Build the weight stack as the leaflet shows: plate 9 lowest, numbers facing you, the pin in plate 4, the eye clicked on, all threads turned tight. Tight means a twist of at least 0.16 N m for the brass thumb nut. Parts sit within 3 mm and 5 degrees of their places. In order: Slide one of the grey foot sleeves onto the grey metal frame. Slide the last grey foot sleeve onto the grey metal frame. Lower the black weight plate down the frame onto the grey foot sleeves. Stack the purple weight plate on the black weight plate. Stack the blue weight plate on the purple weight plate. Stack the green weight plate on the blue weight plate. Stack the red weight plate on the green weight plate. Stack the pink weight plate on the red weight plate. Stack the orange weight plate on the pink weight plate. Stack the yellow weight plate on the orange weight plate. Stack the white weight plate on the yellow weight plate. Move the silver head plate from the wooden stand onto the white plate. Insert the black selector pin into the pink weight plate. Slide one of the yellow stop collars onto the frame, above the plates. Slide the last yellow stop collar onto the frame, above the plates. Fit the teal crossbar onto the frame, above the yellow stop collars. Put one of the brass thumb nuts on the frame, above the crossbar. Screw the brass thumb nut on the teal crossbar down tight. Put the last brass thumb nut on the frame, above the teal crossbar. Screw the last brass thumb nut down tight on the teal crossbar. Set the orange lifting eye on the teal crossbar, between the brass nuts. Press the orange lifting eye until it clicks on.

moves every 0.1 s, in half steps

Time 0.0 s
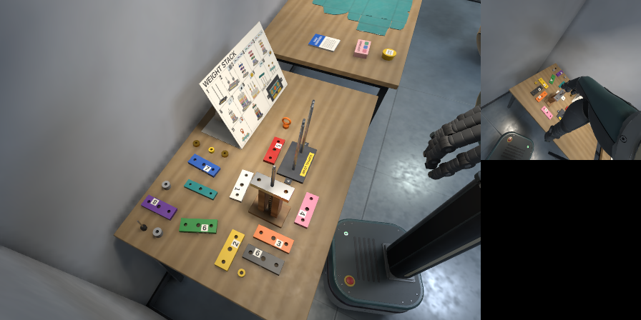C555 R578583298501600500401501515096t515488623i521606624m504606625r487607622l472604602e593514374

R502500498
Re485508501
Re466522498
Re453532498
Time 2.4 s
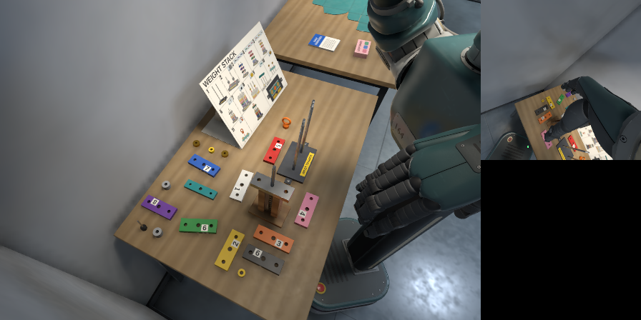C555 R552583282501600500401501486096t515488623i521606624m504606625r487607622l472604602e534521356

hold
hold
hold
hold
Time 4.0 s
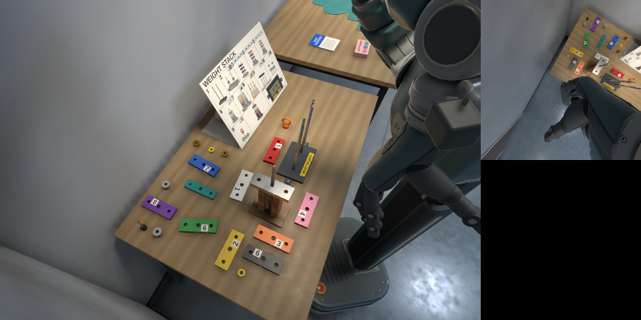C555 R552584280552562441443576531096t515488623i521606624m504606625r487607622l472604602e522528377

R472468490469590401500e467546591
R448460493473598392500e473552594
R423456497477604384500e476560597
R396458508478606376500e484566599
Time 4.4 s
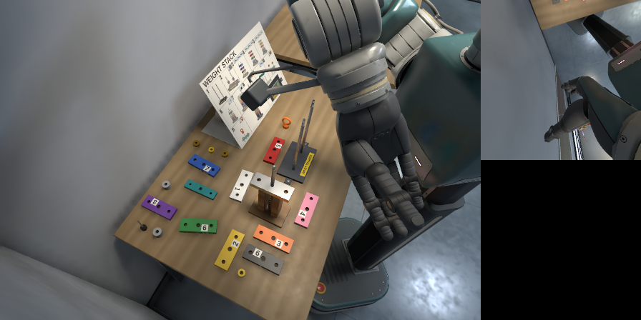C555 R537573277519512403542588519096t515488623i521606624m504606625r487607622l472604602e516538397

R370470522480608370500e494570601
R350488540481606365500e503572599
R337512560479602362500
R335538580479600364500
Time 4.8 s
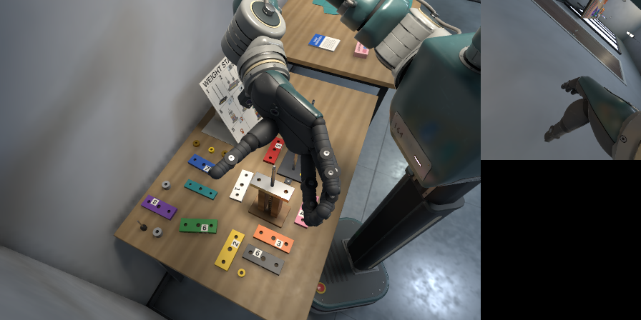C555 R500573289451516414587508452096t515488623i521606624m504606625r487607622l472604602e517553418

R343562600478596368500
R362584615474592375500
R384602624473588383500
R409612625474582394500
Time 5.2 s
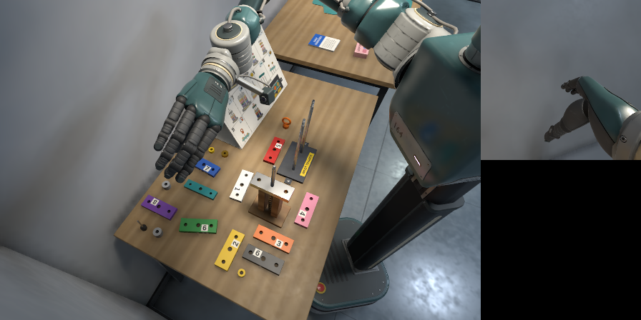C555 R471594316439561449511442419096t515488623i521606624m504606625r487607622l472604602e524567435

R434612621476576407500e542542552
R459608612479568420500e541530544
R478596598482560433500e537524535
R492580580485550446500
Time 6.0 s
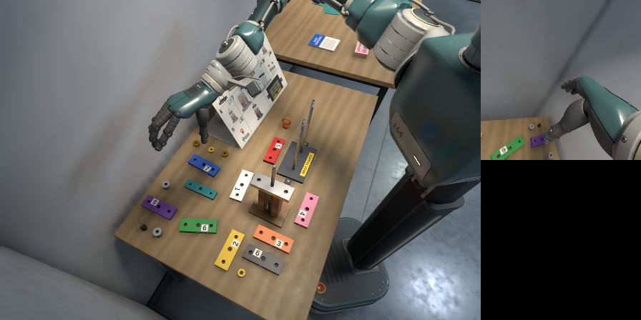C555 R464626349471589464422456455096t515488623i521606624m504606625r487607622l472604602e536578448

hold
R503498497502500500500
hold
R503498497
Rr500497501
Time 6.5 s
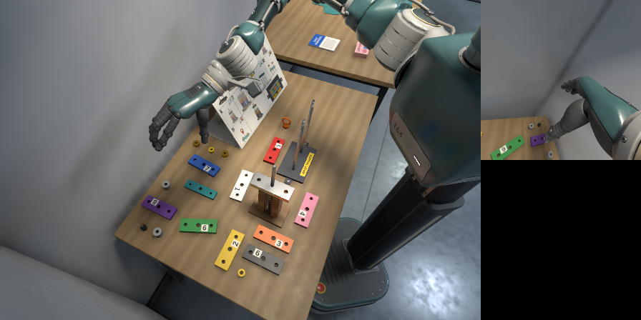C555 R464626349471589465422456454096t515488623i521606624m504606625r487607622l472604602e536578448

Ri501500500m501500500r500476499l501488505
Ri502500500m502500500r501442481l505457504
Ri502500500r502441455l507438480
Rr503465451l505452456
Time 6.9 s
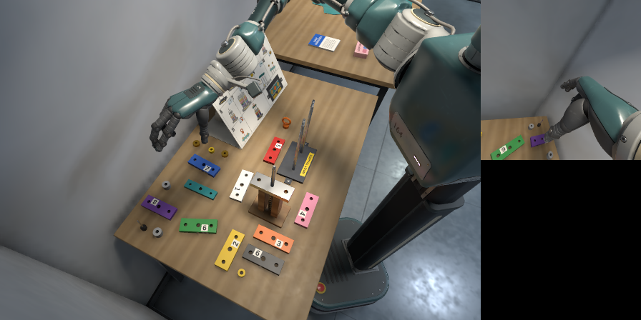C555 R464626348470589465423456454096t515488623i523605624m506606625r489548601l476558604e536578448

Rl502481460
Rl501499477
Rl501500495
R501504496t500504501i500493501m500496500r500501496l500501496
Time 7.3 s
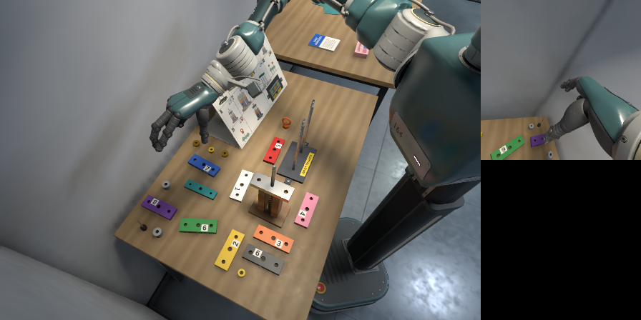C555 R464626348470589465423456454096t515488623i523606624m506606625r490539570l479538562e536578448

R495516495500502500500t500509501i500488501m500490500
R486536491500506498500t500511501i501486500m500488500
R471566483500518492500t500513500i501488500m500488500r500500499
R459592474501534486500t500512500i500488500m500488500
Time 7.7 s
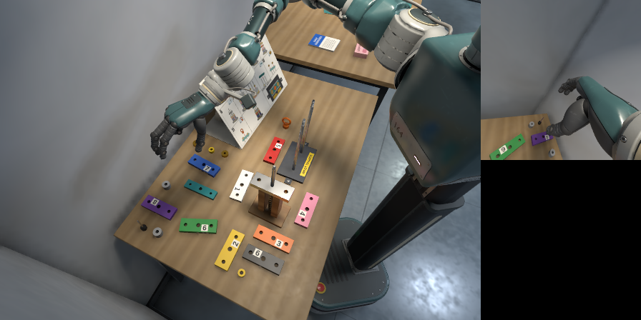C555 R460635347471590467419459459076t515500624i524589625m506593625r490540566l478539560e531582444

R452610469498552479500t500512500i500487500m500488500
R448616468495564474500t500513500i500489500m501488500e418552410
R447620470492568472500t500511500i500495500m501489500e423554397
R445620471490570473500t500503500i500497500m500495500e436564394
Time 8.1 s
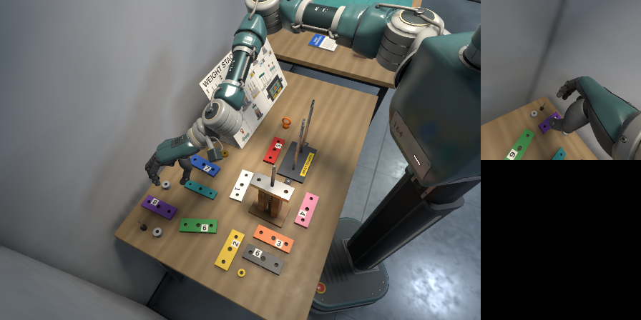C555 R448660341476594476403475500046t515516624i524576625m507578625r490540566l478539560e514594426

R446624474485570476500t500502500m500496500e452576393
R448618474482568480500e467580392
R454610475483562484500t501519496i499490498m500490497r500500498l501500499e480578395
R460596479484550488500t500502500i500499500m500499500r499500500l501500500e490568406
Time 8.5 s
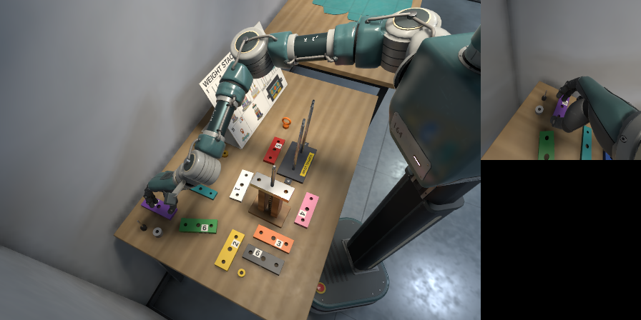C555 R437686335480595475413494549035t515522624i524572625m507572625r490540566l479539559e506611403

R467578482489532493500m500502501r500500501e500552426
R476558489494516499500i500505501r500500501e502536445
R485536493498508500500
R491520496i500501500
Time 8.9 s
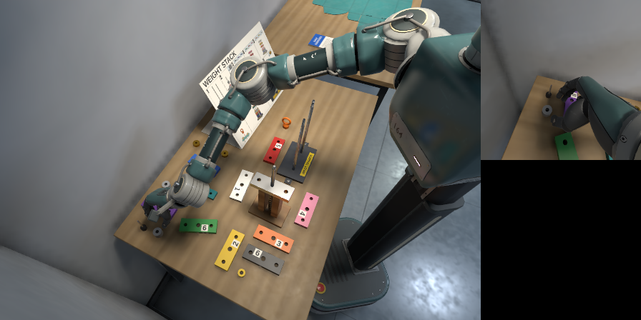C555 R431700332479594473422500562039t515520624i523574625m507574626r490540566l479539560e506619391

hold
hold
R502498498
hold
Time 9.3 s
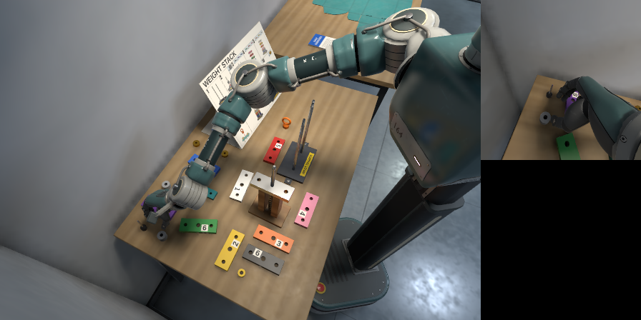C555 R431701332479594474422500562040t515519624i524574625m507574626r490540566l479539560e507620389

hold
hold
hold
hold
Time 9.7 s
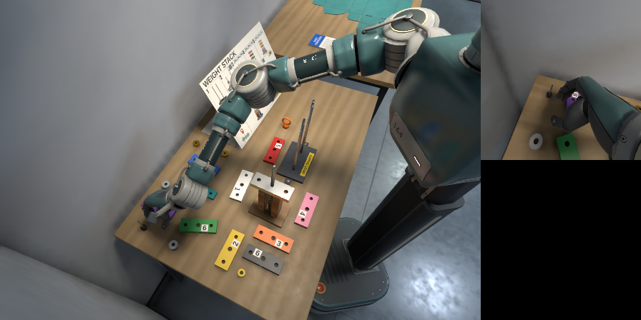C555 R431701332479594474422500562040t515519624i524574625m507574626r490540566l479539560e507620389

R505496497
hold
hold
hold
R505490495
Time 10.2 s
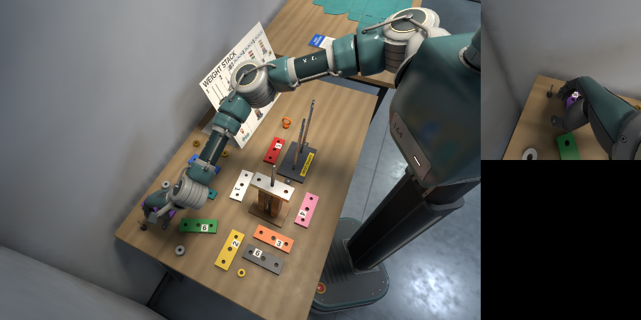C555 R431701332479594474422500562040t515519624i524574625m507574626r490540566l479539560e507620389

R515480489
R534480475498500502500
R556488461
R566500453
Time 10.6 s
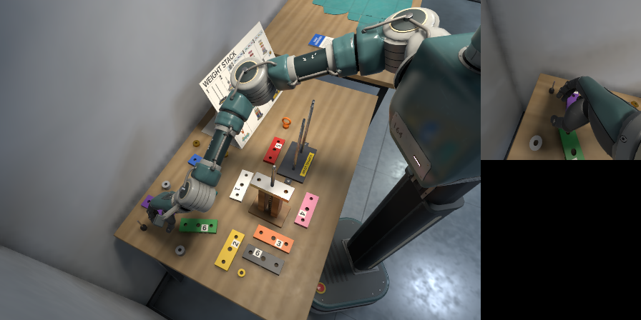C555 R438698327478594473422500562040t515519624i524574625m507574626r490540566l479539560e507620391

R564508453e503512484
R554512459e502510482
R542512468e503510484
R529510480498500500500e504510491
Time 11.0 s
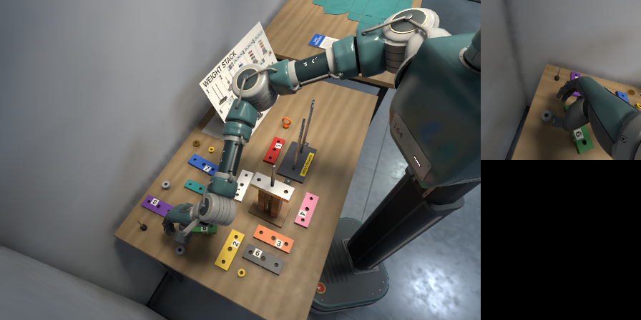C555 R449700319478594472422500562040t515519624i524574625m507574626r490540566l479539560e507622388

R517508489
R509504496
R505500497
hold
hold
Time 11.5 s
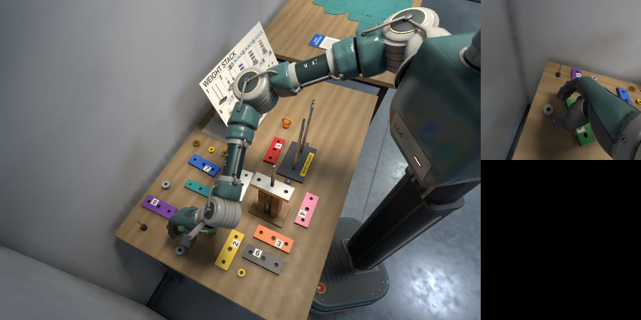C555 R452701317478593472422501562040t515519624i524574625m507574626r490540566l479539560e508623387

hold
R496512491
R489528485
R488544481502498500500
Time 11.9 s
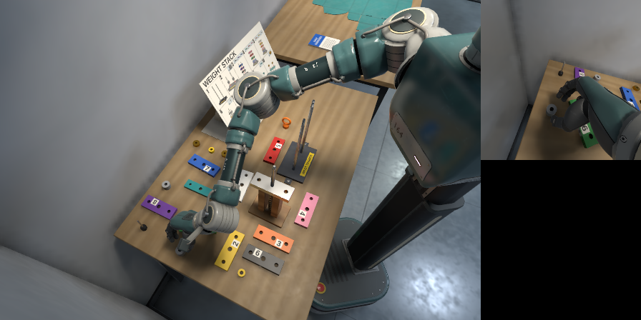C555 R450705315478593472422501562040t515519624i524574625m507574626r490540566l479539560e508625384

R487552483
R492544488
R501528496e506510481
R502512500
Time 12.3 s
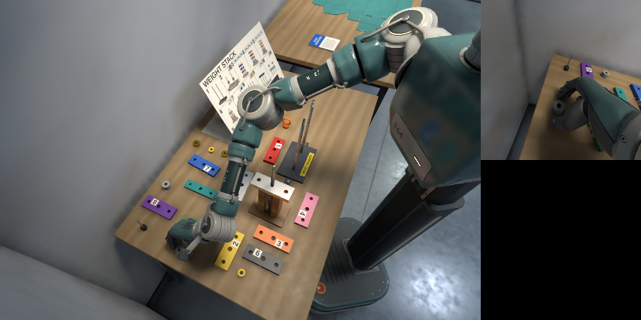C555 R448714313478594472421500562040t515519624i524574625m507574626r490540566l479539560e511630378

hold
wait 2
Rt500505500i500495500m500494500
hold
Rt500505500i500495500m500494500
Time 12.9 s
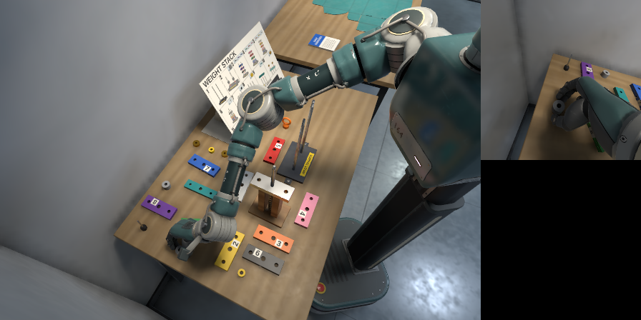C555 R448714314478594472421500562032t515523624i524570625m507569626r490540566l479539560e511630377

Rt500504500i500495500m500494500
Rt500504500i500495500m500494500
Rt500504500i500495500m500494500
Rt499500500i500495500m500499499
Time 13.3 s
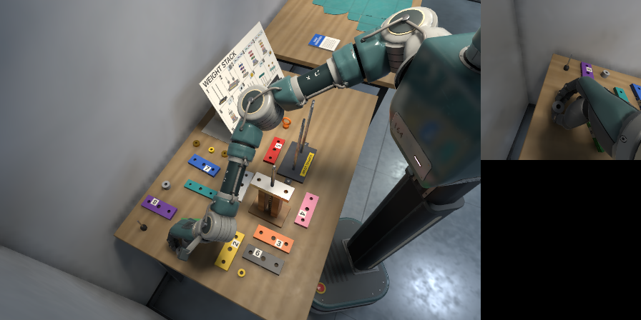C555 R448714314478594472421500562023t515526625i524564625m507564626r490540566l479539560e511630377

Ri500495500
Rt500503499i500499500m500497499
Rt501510498i499499499m500495499r500500499l500500499
Rt502515496i499496498m499493498r500500497l500500497
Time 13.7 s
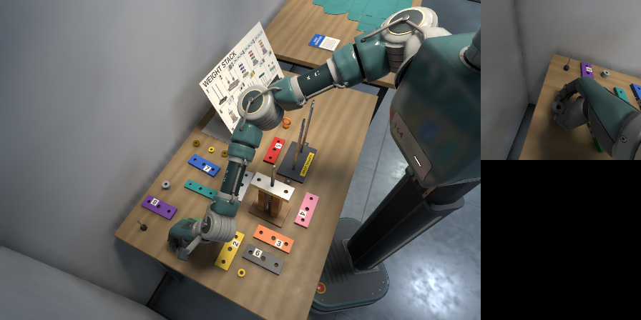C555 R448714314478594472421500562022t515526624i524563626m507563626r490540566l479539559e511630377

Rt502517496i499493498m499492497
Rt501515496m499491497r500500497l501500497
Rr500500497
Rr500500497l501501498
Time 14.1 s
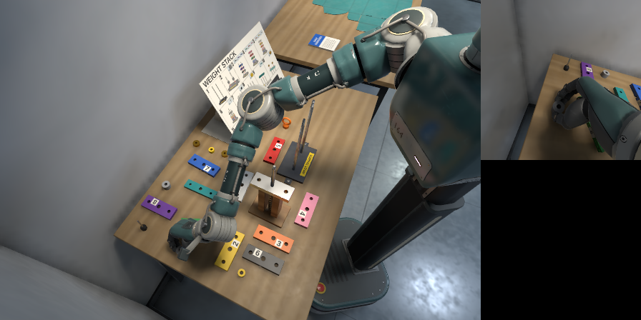C555 R448714314478594472421500562020t516528624i524562625m506563626r490540562l479539556e511630377

Rm500491496r500500497l500500498
hold
R502492498t500515496r500501497l500500498
R502478498
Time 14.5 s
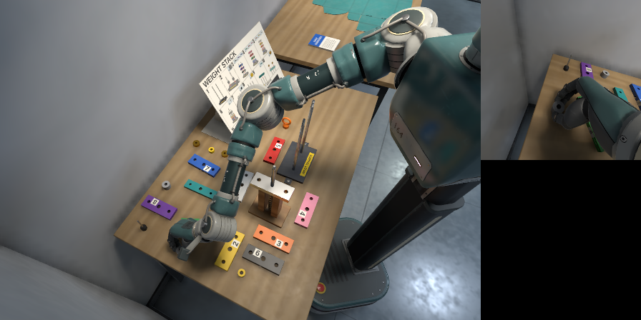C555 R448713314478594472421500562020t516528624i524562625m506562626r490540558l479540553e510629378

R508456502
R514436509500498500500r500501498l500501499
R531422525500492500500e483458566
R552414544500482500500e489446598
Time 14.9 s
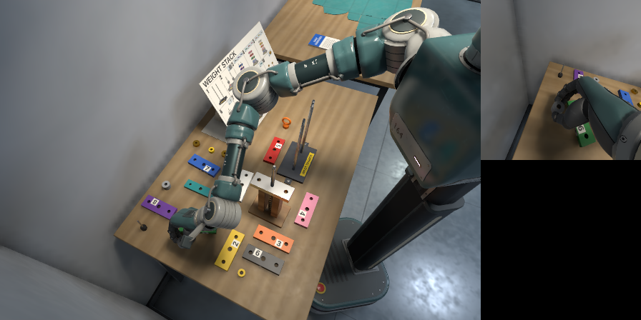C555 R453698317479593471419500558020t516528624i524562625m506562626r490542556l478541552e508623387

R567414558500468500500i499494498r499501499l500501499e502440621
R576416566500454500500e518436633
R579420569500444500500e533430636
R579424569500438498500e550424636
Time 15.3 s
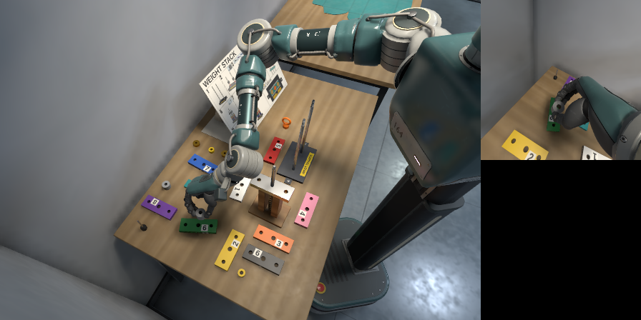C555 R469680332490593466404500527020t516528624i524562625m506562626r490542556l478542551e511609415

R581426569500434498500e567420632
R583428570500432498500
R581434569500434498500
R578438564500436500500
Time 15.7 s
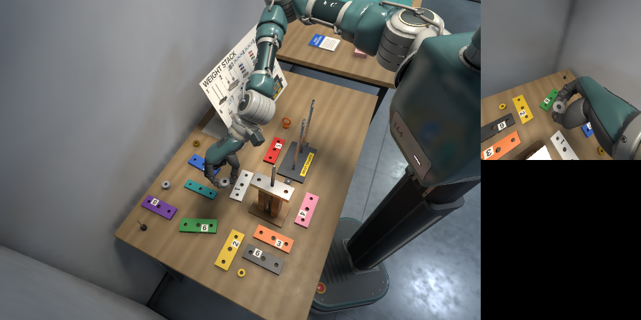C555 R487665348508594466402501479020t516528624i524562625m506562626r490542556l478542551e528593441

R569444556500444500500
R559452548500452498500t499514496r500501500
R552460542500458498500
R549464539500460500500
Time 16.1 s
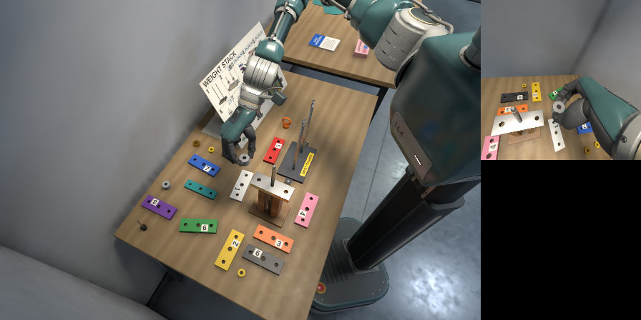C555 R500655359520594471415502447020t515527624i524562625m506562626r490543556l478542551e546584454

R550464542500460500500
R554462545500458500500
R564458551500452498500
R576452562498442498500
